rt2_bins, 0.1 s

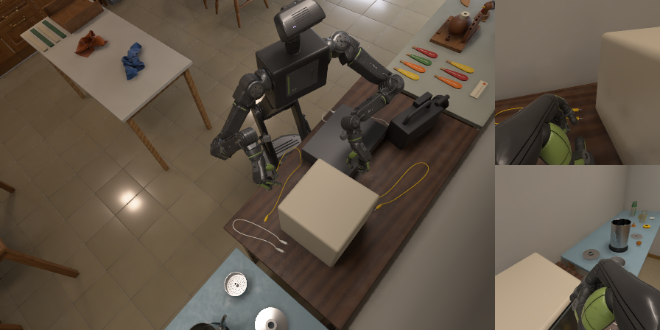R 468 -336 350, 50 49 -71, 71 -71 0, 0, tips 21 44 81, 17 47 124, 6 44 74, -10 40 66, -22 39 60. L 505 27 156, 26 -48 -84, -90 -43 -3, 12, tips 18 -28 106, 18 -66 108, 6 -44 74, -10 -40 66, -21 -39 60. Base. Camera 965 -553 1501, -48 11 -87, 45 88 -14

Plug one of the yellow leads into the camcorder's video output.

0 128 128 128 128 128 128 255 128 128 128 128 128 128 128 128 128 128 128 128 128 128 128 141 134 117 133 126 121 223 128 128 128 128 128 128 128 128 128 128 128 128 128 128 128 128 128 128
